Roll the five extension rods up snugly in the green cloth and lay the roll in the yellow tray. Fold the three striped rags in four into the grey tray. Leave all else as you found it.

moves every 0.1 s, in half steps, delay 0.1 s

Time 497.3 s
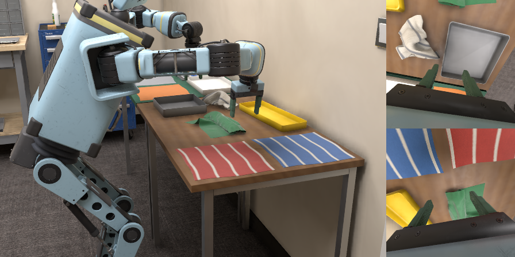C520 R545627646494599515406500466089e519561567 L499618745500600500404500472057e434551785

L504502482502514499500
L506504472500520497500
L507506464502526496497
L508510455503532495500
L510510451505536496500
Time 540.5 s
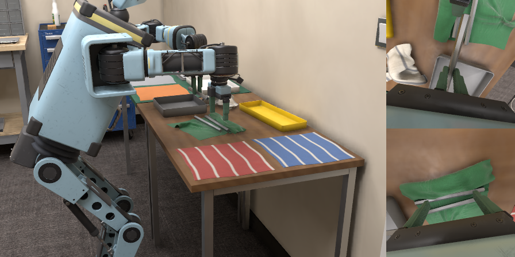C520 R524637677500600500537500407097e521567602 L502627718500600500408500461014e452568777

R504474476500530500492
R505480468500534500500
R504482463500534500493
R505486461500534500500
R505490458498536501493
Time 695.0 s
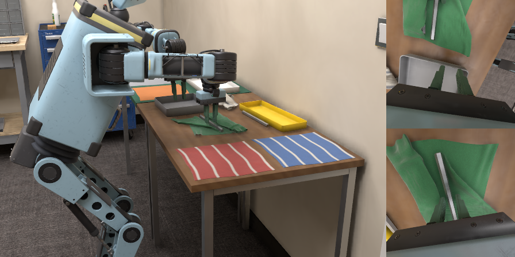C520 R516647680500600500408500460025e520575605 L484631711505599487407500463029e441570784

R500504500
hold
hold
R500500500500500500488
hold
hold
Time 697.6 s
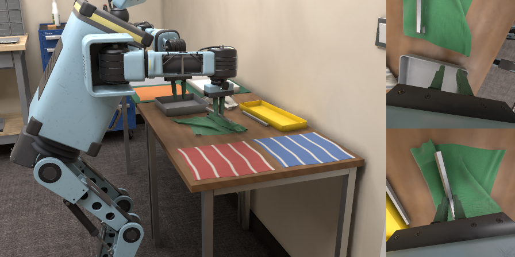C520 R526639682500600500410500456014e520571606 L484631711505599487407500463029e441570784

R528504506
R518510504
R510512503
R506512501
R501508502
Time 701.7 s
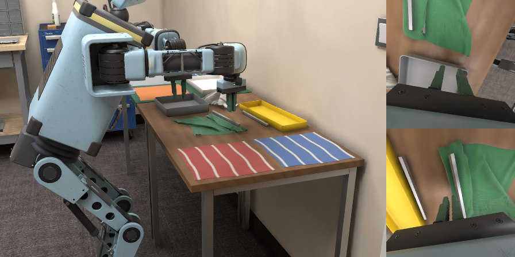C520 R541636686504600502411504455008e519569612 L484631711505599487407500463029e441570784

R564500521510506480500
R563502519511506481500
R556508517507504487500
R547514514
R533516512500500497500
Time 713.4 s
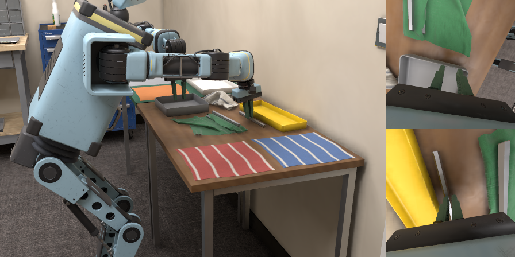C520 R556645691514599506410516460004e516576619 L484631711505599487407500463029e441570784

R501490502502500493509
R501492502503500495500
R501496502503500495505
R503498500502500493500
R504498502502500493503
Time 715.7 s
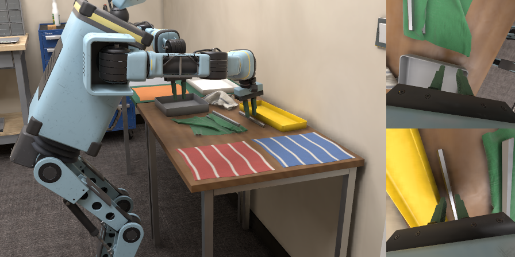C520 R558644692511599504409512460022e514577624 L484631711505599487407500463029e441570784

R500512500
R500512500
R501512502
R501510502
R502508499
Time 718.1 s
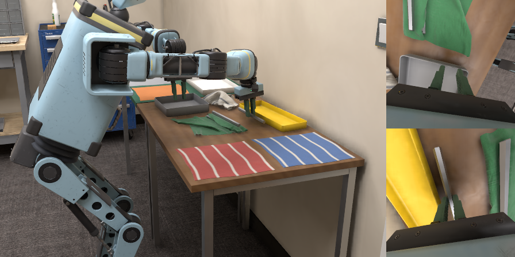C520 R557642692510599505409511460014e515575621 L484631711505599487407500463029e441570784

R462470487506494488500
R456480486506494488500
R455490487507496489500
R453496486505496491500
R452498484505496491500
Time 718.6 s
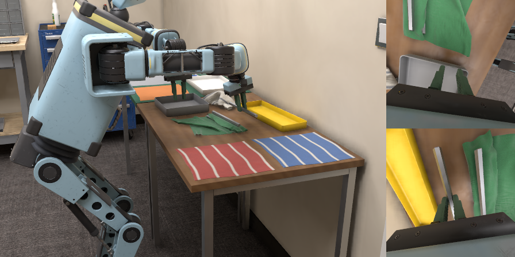C520 R546636688521597511413524458014e520569607 L484631711505599487407500463029e441570784

R452498484504498489500
R453498486504498489500
R453498486505498491500
R453502486505498491500
R453504486504498492500e501492489
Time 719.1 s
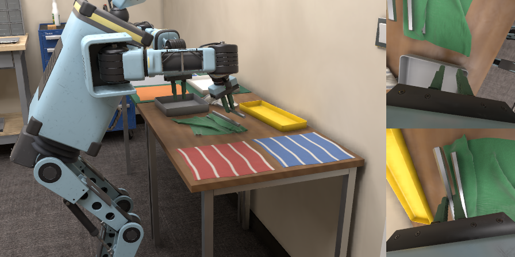C520 R534636684530594516417534457014e521567600 L484631711505599487407500463029e441570784

R459512489e501496494
R471518492
R485522494
R496520498
R500514500
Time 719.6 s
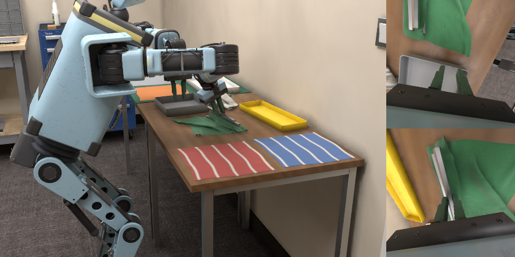C520 R526640682533593517418537457014e521568599 L484631711505599487407500463029e441570784

hold
hold
hold
R498500501
R498502504
R497504505
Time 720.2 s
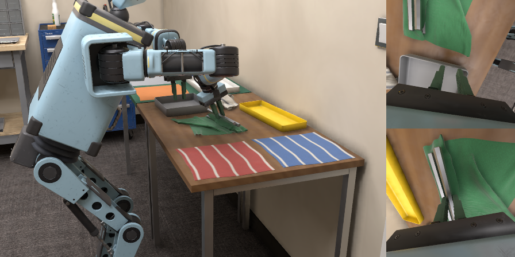C520 R526641682533593517418537457014e521569600 L484631711505599487407500463029e441570784

R497506505
R498508504
R500510503
R500508500
R499506498
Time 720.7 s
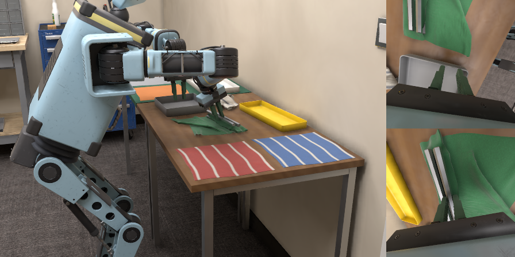C520 R526643683533593517418537457014e521570601 L484631711505599487407500463029e441570784

hold
hold
hold
R501500502499500498510
R501500502500500497505
R500500500
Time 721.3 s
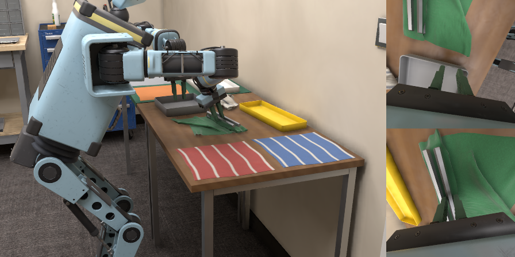C520 R526644683534593517418538457019e521571601 L484631711505599487407500463029e441570784

R499502498
R499502498
hold
hold
hold
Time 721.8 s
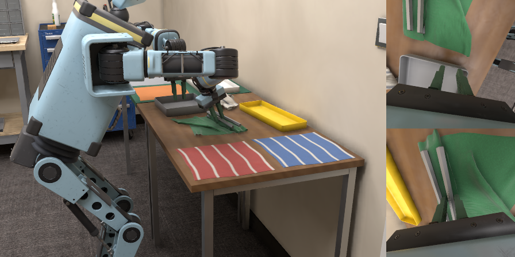C520 R525644683534592518418538457019e521571601 L484631711505599487407500463029e441570784

hold
hold
hold
hold
hold
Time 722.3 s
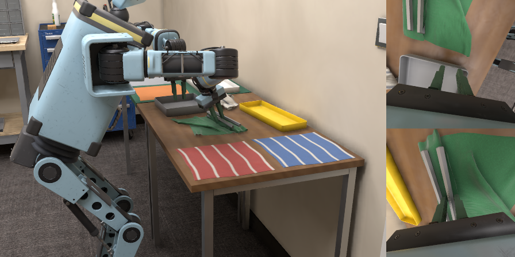C520 R525644683534592518418538457019e521571601 L484631711505599487407500463029e441570784

hold
hold
hold
hold
hold
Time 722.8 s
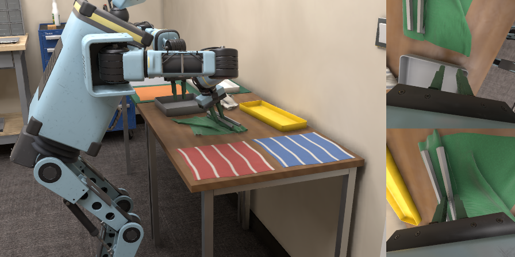C520 R525644683534592518418538457019e521571601 L484631711505599487407500463029e441570784

R500498500
R500496500502500499500
R501494502503500495500
R502494503505500493500
R504496502503500495500
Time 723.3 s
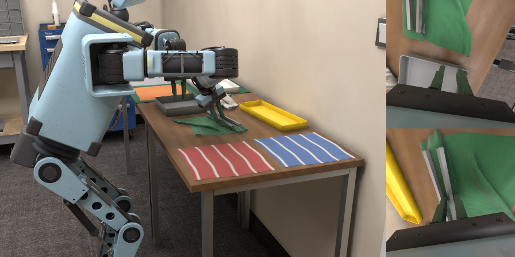C520 R526643683537591520419541458019e521571600 L484631711505599487407500463029e441570784

R504496502502500496500
R505498503
R505498503
R504498502
R504498502
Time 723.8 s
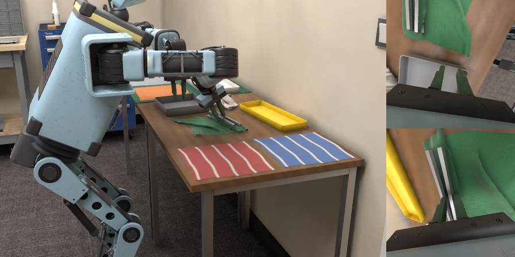C520 R527642684538590520420543458019e521570600 L484631711505599487407500463029e441570784

hold
R503500500
hold
hold
R500500500
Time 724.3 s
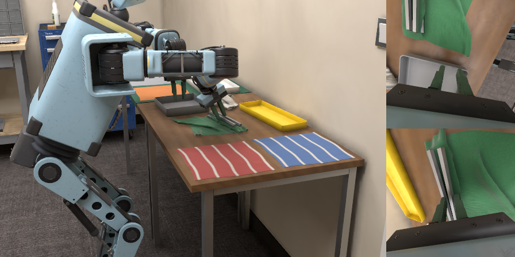C520 R527642684538590520420543458019e521570600 L484631711505599487407500463029e441570784

hold
hold
R500498500500500497500
R498496501
R497494500
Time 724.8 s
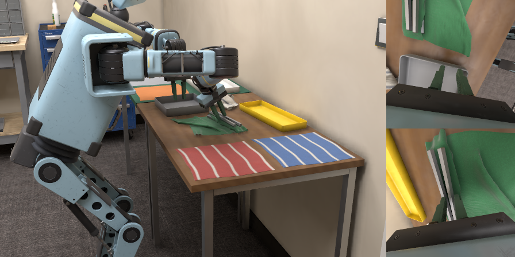C520 R527642684539590520421544458019e521570601 L484631711505599487407500463029e441570784

R496492498
R496490498
R495488497
R495484497498500501500
R493482495498500504500
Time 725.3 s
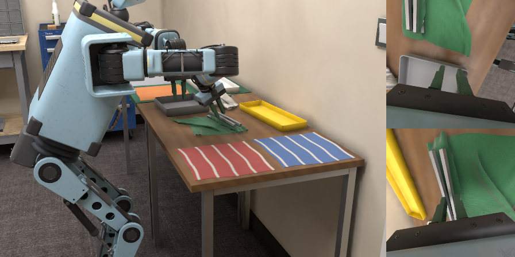C520 R526639683539590520421544458019e521568600 L484631711505599487407500463029e441570784

R495488497
R497496500
hold
hold
hold
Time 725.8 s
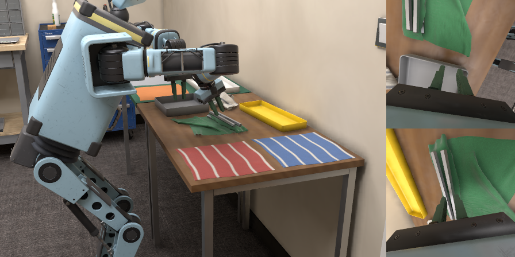C520 R525637683538590520420543458019e521567599 L484631711505599487407500463029e441570784

hold
hold
hold
R494494492498502504503
R489488483496504508504
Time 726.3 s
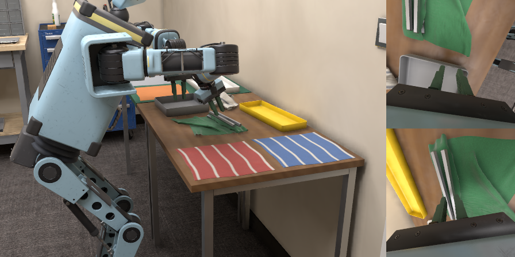C520 R525637682537591519419541458020e521567599 L484631711505599487407500463029e441570784

R483482472494504512500
R478482462492506516500
R475484451491508517500e501482472
R476490443489508519505e502484460
R478496436492510519500e500492454
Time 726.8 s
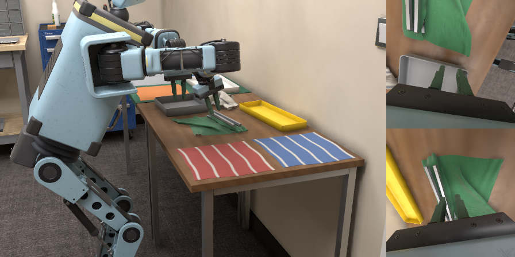C520 R519633671524596511412527460028e522563592 L484631711505599487407500463029e441570784

R481500431494512518500
R485500426494512515500
R485506420492512516504
R484504424494512515500
R482504428494512515500
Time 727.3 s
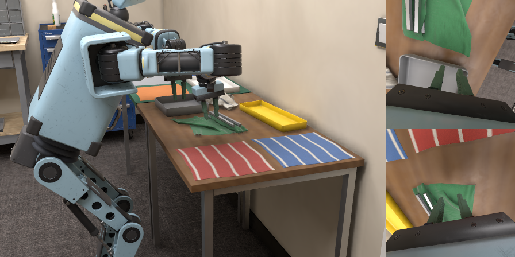C520 R515633652511599504405511469032e521564575 L484631711505599487407500463029e441570784

R478508436494512515500
R475512446497510512500
R478514459497508510500
R485512471498506507500
R493506485498504504500
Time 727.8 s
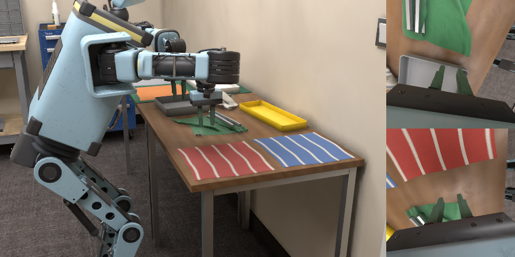C520 R510636638501600500403501477032e518566563 L484631711505599487407500463029e441570784

hold
R500500500
hold
hold
hold
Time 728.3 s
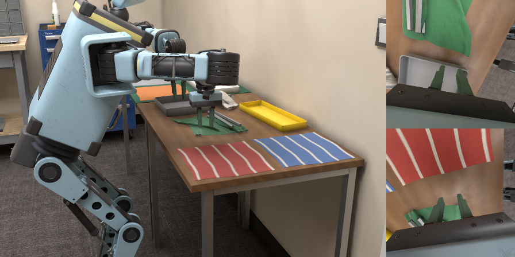C520 R509636638500600500402500478032e518566563 L484631711505599487407500463029e441570784

hold
hold
hold
hold
hold
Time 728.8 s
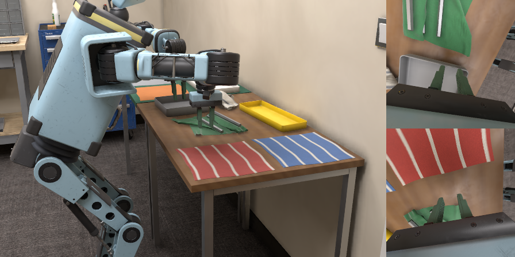C520 R509636638500600500402500478032e518566563 L484631711505599487407500463029e441570784

hold
hold
hold
hold
R502500509500498500500e504492515
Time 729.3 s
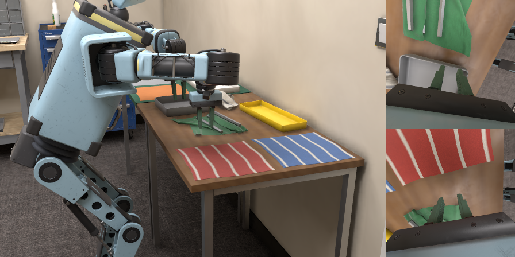C520 R509636638500600500402500478032e518566563 L484631711505599487407500463029e441570784

R504498522500496500500
R507494535500494500500
R508494542500492500497
R510498548500490500500
R510498555502488499500
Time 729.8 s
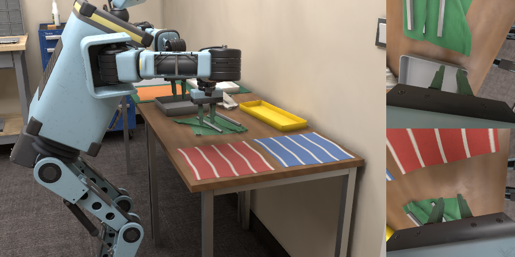C520 R511635647500600499404500472032e520565572 L484631711505599487407500463029e441570784

R510498558502488499500
R510500558502490499500
R507502558500490500500
R507504561500490500500
R507510563500490500500
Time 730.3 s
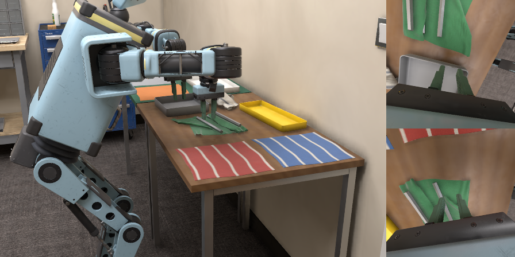C520 R513635663500600500407500462029e522567588 L484631711505599487407500463029e441570784

R505516562502490499497e499506560
R504522553502488499500
R503526543502490499500
R499534528
R501538517500498500500
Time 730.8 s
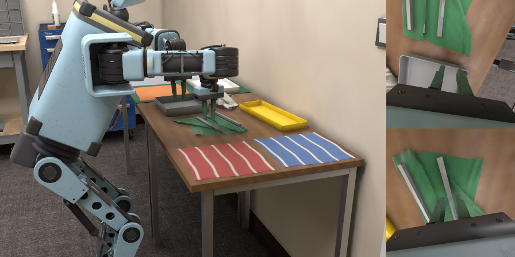C520 R514642676500600500411500455026e521570601 L484631711505599487407500463029e441570784

R501536507
R500526500
R500514500
hold
hold
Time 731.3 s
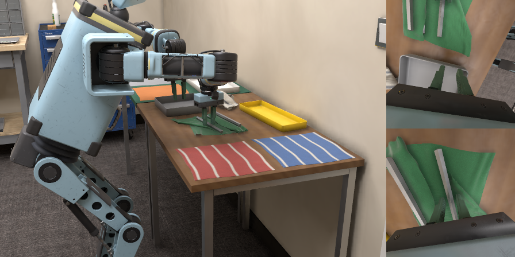C520 R514648677500600500411500454026e521574602 L484631711505599487407500463029e441570784

hold
R500500500500500500487
hold
hold
hold
R500500500500500500493
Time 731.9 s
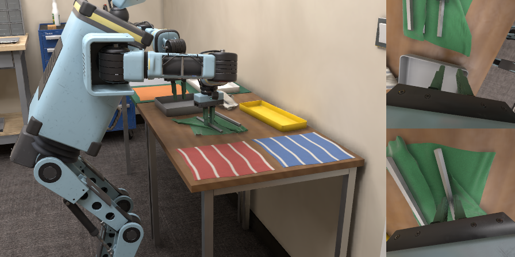C520 R514648677500600500411500455015e521574602 L484631711505599487407500463029e441570784

R500500500500500500493
R500500500500500500493
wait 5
R500492500
R502482499
R503474500
R504474502502500499500
